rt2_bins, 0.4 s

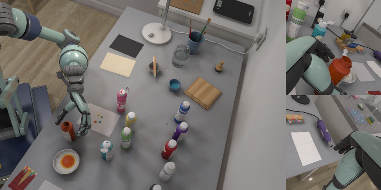R 589 18 1038, 0 0 -100, 100 0 0, 96, tips 15 -12 123, 21 106 124, 4 106 125, -13 107 122. L 464 369 856, 58 -67 -46, -77 -64 -3, 80, tips 15 1 125, 21 -94 126, 4 -94 126, -13 -95 121. Camera 898 395 1722, -47 28 -83, 35 93 11

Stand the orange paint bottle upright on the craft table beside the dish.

0 128 128 128 128 128 128 0 128 128 128 128 128 128 128 128 128 128 128 128 114 144 139 128 128 128 42 128 128 128 128 128 128 128 128 128 128 128 128
